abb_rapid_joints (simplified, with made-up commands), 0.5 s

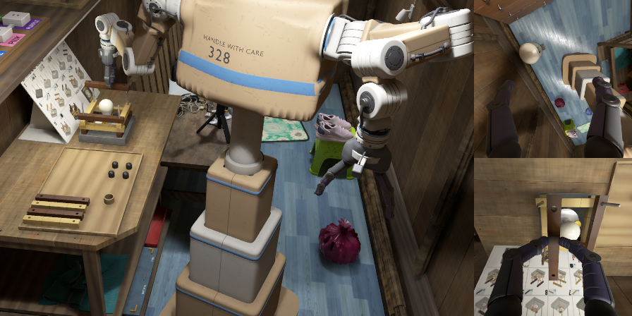R joints -11 24 133 78 -26 -105 -123, -190 -641 200, 1 -1 -100, 95 32 1, 13, tips 0 -14 145, 0 16 146. L joints 129 45 -125 91 -84 26 -140, 400 393 467, 0 0 -100, 0 -100 0, 126, tips 0 75 146, 0 -74 147. Torso joints 734. Base. Camera 1243 452 1113, -76 -29 -57, -41 91 7
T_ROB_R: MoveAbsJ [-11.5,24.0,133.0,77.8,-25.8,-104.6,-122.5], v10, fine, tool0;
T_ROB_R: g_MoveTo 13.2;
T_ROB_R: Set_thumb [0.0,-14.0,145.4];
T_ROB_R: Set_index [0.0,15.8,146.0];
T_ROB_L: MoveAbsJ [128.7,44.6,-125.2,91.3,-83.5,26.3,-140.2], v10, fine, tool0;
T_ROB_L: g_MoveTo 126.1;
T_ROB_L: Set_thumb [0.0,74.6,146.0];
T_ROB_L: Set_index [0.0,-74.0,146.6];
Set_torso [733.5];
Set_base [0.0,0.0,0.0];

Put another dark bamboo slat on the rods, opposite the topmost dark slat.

T_ROB_R: MoveAbsJ [-16.0,25.7,134.8,70.8,-25.1,-101.2,-123.7], v60, fine, tool0;
T_ROB_R: g_MoveTo 0.0;
T_ROB_R: Set_thumb [0.0,9.5,132.5];
T_ROB_R: Set_index [0.0,-20.1,124.6];
T_ROB_L: MoveAbsJ [128.7,44.7,-125.2,91.4,-83.5,26.3,-140.2], v10, fine, tool0;
Set_base [0.2,0.1,0.0];
